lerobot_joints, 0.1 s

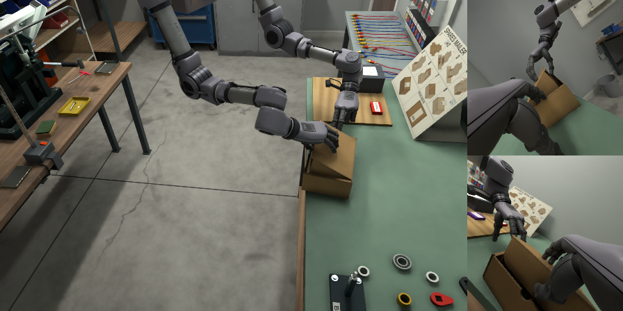R joints 16 -3 87 43 -64 -45, 579 -109 950, 18 34 -92, 71 61 36, 50, tips 15 23 124, 24 89 126, 5 88 125, -14 88 122, -36 84 110. L joints 26 -2 63 60 -73 -82, 568 63 902, 13 -41 -90, -28 86 -43, 96, tips 15 12 123, 26 -103 125, 5 -107 126, -11 -40 66, -27 -38 59. Torso joints 598. Base. Camera 895 -898 1660, -48 56 -67, 79 61 -5
{"right_j1.pos": 15.8, "right_j2.pos": -2.6, "right_j3.pos": 86.6, "right_j4.pos": 42.7, "right_j5.pos": -63.8, "right_j6.pos": -45.3, "right_grip.pos": 52, "right_thumb_x.pos": 15.1, "right_thumb_y.pos": 23.3, "right_thumb_z.pos": 124.0, "right_index_x.pos": 24.3, "right_index_y.pos": 89.2, "right_index_z.pos": 125.7, "right_middle_x.pos": 5.0, "right_middle_y.pos": 87.9, "right_middle_z.pos": 125.1, "right_ring_x.pos": -14.4, "right_ring_y.pos": 87.7, "right_ring_z.pos": 121.5, "right_little_x.pos": -35.8, "right_little_y.pos": 83.8, "right_little_z.pos": 109.5, "left_j1.pos": 26.1, "left_j2.pos": -1.8, "left_j3.pos": 62.7, "left_j4.pos": 59.9, "left_j5.pos": -72.7, "left_j6.pos": -82.1, "left_grip.pos": 100, "left_thumb_x.pos": 15.1, "left_thumb_y.pos": 12.0, "left_thumb_z.pos": 123.1, "left_index_x.pos": 25.7, "left_index_y.pos": -102.9, "left_index_z.pos": 125.1, "left_middle_x.pos": 5.0, "left_middle_y.pos": -106.6, "left_middle_z.pos": 125.5, "left_ring_x.pos": -11.3, "left_ring_y.pos": -40.0, "left_ring_z.pos": 65.9, "left_little_x.pos": -27.0, "left_little_y.pos": -37.6, "left_little_z.pos": 59.1, "t1.pos": 597.5, "forward.pos": 0.0, "left.pos": 0.0, "turn_left.pos": 0.0}

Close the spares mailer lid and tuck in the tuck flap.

{"right_j1.pos": 16.5, "right_j2.pos": -3.1, "right_j3.pos": 85.7, "right_j4.pos": 38.4, "right_j5.pos": -68.2, "right_j6.pos": -41.4, "right_grip.pos": 37, "right_thumb_x.pos": 15.0, "right_thumb_y.pos": 25.2, "right_thumb_z.pos": 122.9, "right_index_x.pos": 25.4, "right_index_y.pos": 86.2, "right_index_z.pos": 125.7, "right_middle_x.pos": 5.0, "right_middle_y.pos": 85.2, "right_middle_z.pos": 125.1, "right_ring_x.pos": -14.5, "right_ring_y.pos": 87.2, "right_ring_z.pos": 121.6, "right_little_x.pos": -36.2, "right_little_y.pos": 83.8, "right_little_z.pos": 109.5, "left_j1.pos": 26.0, "left_j2.pos": -2.1, "left_j3.pos": 62.6, "left_j4.pos": 58.4, "left_j5.pos": -72.6, "left_j6.pos": -81.7, "left_grip.pos": 90, "left_thumb_x.pos": 15.2, "left_thumb_y.pos": 12.0, "left_thumb_z.pos": 123.2, "left_index_x.pos": 24.8, "left_index_y.pos": -91.1, "left_index_z.pos": 127.5, "left_middle_x.pos": 5.0, "left_middle_y.pos": -106.1, "left_middle_z.pos": 126.1, "left_ring_x.pos": -11.4, "left_ring_y.pos": -40.0, "left_ring_z.pos": 66.0, "left_little_x.pos": -27.0, "left_little_y.pos": -37.6, "left_little_z.pos": 58.5, "t1.pos": 597.1, "forward.pos": -0.1, "left.pos": -0.2, "turn_left.pos": 0.0}
